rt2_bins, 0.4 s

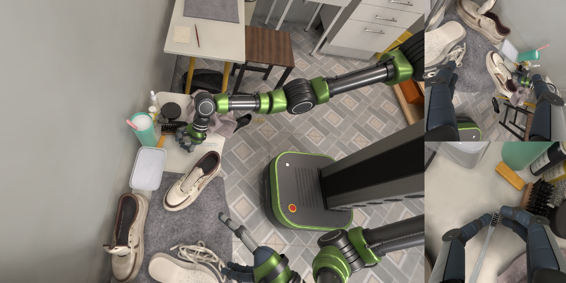R 816 -45 618, 50 1 -87, 47 -84 27, 15, tips 0 -15 142, 12 17 145, -12 18 145. L 652 330 868, 66 -34 -67, 23 -76 61, 126, tips 0 75 145, 12 -74 147, -12 -74 147. Camera 753 314 1400, -8 -44 -90, -99 -6 12

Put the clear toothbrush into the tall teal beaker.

0 128 128 128 128 128 128 196 128 120 131 128 131 129 128 130 129 128 128 128 128 128 128 0 128 128 128 128 128 128 128 128 128
